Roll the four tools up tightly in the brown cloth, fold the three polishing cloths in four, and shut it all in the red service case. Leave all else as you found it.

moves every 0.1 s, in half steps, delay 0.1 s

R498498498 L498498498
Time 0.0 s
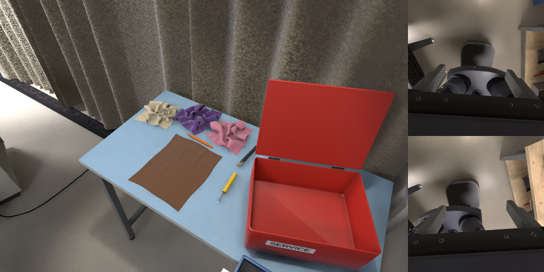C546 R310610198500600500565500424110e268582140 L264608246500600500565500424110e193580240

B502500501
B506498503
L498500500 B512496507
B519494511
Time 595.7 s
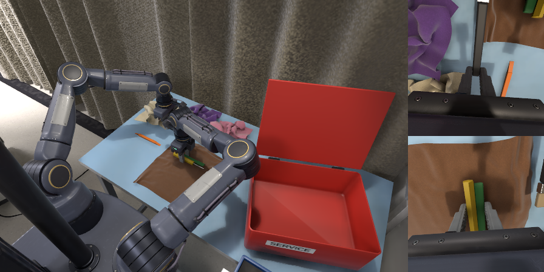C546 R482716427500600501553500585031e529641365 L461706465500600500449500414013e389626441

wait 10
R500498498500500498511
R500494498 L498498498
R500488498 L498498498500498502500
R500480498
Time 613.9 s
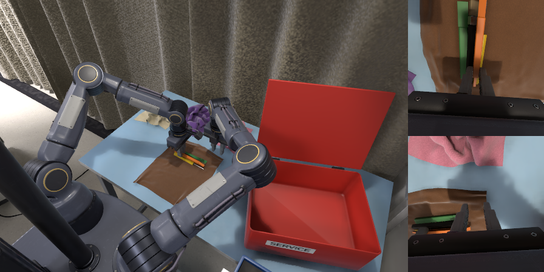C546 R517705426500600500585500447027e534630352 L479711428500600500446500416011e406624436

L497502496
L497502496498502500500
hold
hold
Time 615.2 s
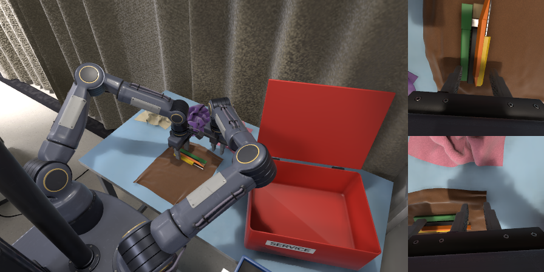C546 R517705426500600500585500447027e534630352 L480712430500600500447500415056e407625437

L500516500
L500518498
L500514498
L500508498
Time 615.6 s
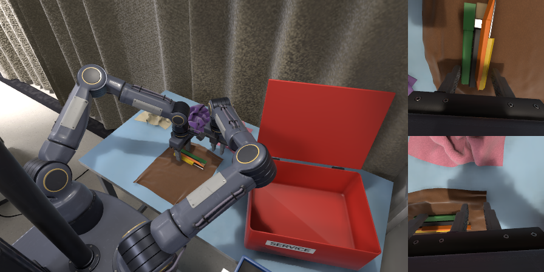C546 R517705426500600500585500447027e534630352 L481715430500600500447500415056e408626437

hold
L498500498
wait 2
L498500500500500500497
hold
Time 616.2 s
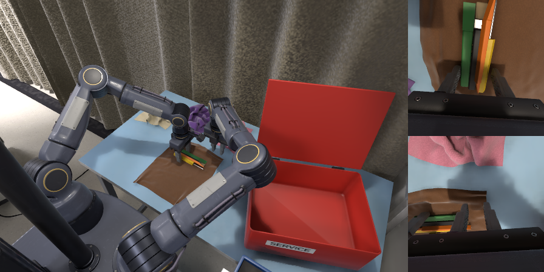C546 R517705426500600500585500447027e534630352 L481716430500600500447500415056e408627437

L498500498
L497500496500500500497
hold
L498498498
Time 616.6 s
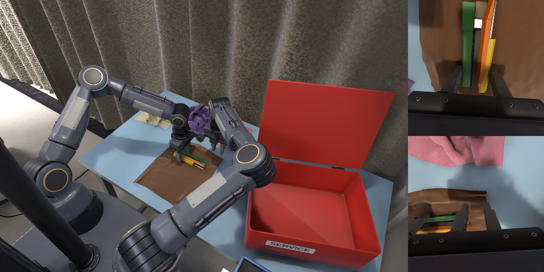C546 R517705426500600500585500447027e534630352 L480716430500600500447500415050e408627437

L498498498500500500497
hold
L498498498500500500497
L497498496
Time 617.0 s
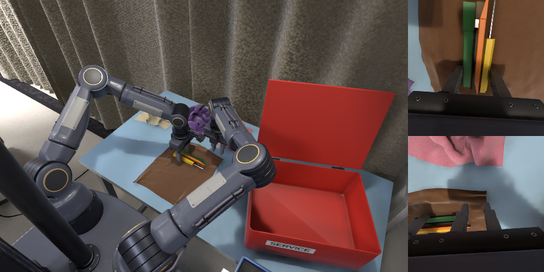C546 R517705426500600500585500447027e534630352 L480716430500600500447500415047e408627437

hold
hold
L498498498502500500497
hold
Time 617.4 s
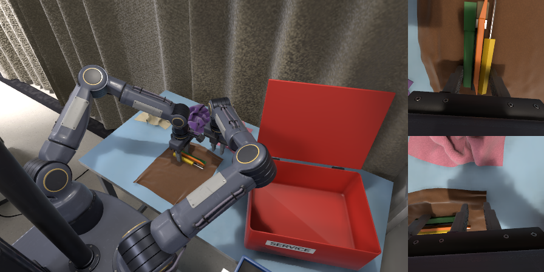C546 R517705426500600500585500447027e534630352 L480716430500600500447500415045e408626437

hold
hold
hold
hold
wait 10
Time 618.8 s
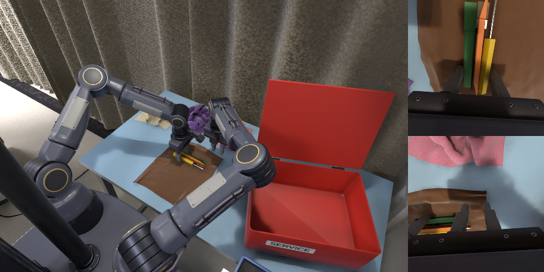C546 R517705426500600500585500447027e534630352 L480716429500600501447501415045e408626437

hold
hold
hold
hold
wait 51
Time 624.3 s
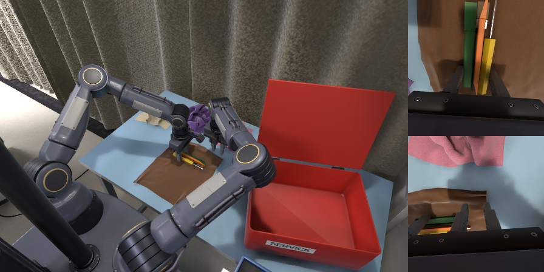C546 R517705426500600500585500447027e534630352 L480716429500600501447501415045e408626437

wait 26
L497498496
hold
hold
hold
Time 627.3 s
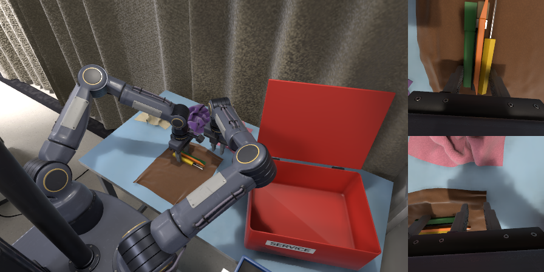C546 R517705426500600500585500447027e534630352 L480716429500600501447501415045e408626437

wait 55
L498498498498500500511
L498494498
L498488498
L500480498
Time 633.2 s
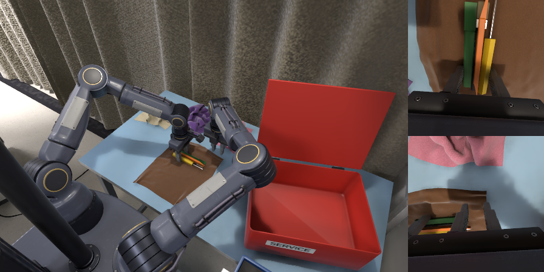C546 R517705426500600500585500447027e534630352 L480716429500600500447500415045e408626437

L500472498
L500468500500500500497
L498468502500498500500
L497472505500492500494
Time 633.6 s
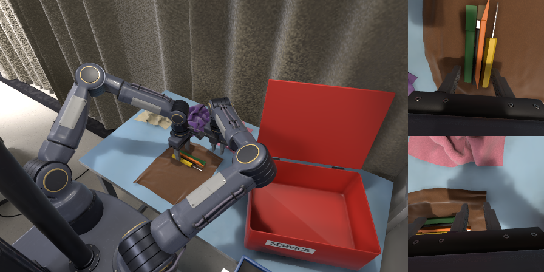C546 R517705426500600500585500447027e534630352 L480711429500600500447500415056e407624436

R500500500 L494480513500480500500
R500502500 L493488519500470500497e490500504
R500502500 L492492526500464500500
R500502500 L490496526500464500497
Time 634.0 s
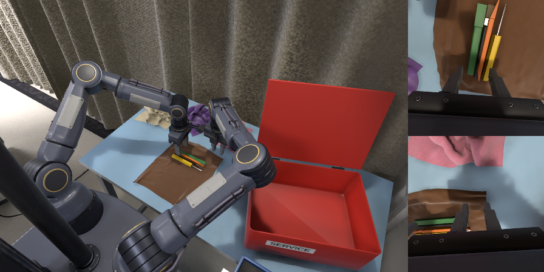C546 R517705427500600500585500447027e534631352 L479707432500600500461500408047e405622436

R500502500 L491496528500462500500
R500502500 L491496528500462500496
L490496526500462500500
R500502500 L490496526500462500500
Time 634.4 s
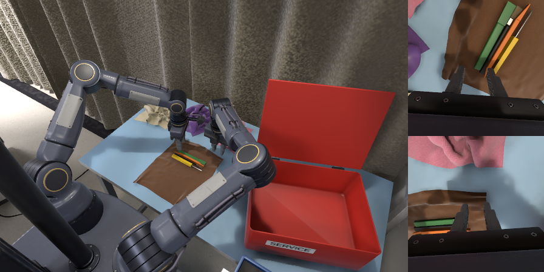C546 R517706427500600500585500447027e534631352 L478706438500600499486499401040e404621435

R500502502 L493494528500460500500
R500502502 L493494528500460500495
R500500500 L492496524500462500500
R500502500 L494500521502462500500
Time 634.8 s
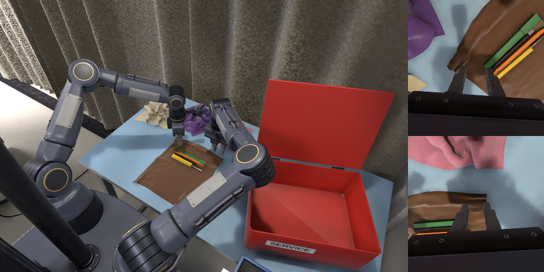C546 R517706427500600500585500447027e534631352 L476705444500600499515499401035e403619435

R500502500 L497502517502462500500e503506504
R500502500 L499504516500462500496
R500502500 L497506517500462500500
R500504500 L496506515500462500500
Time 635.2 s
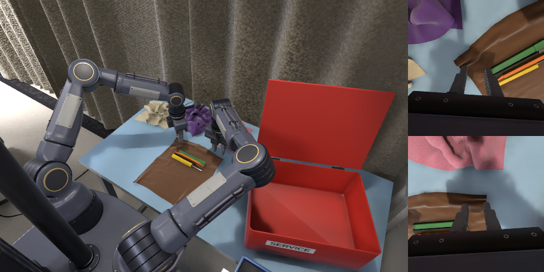C546 R518707428500600500585500447027e534632353 L476706448500600499541500409031e403620435

R500504500 L498504513500462500500
R502502500 L498506514500460500496
R502502500 L498506514500462500500
R500504500 L498506514500462500500
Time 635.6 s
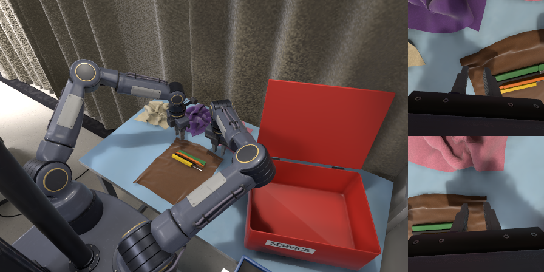C546 R518708428500600500585500447027e534632353 L475708451500600499564500423027e404620435

R500504500 L498504514500464500500
R500502500 L498504513500466500500
R500502500 L499504508500474500500
L499502506502482500500
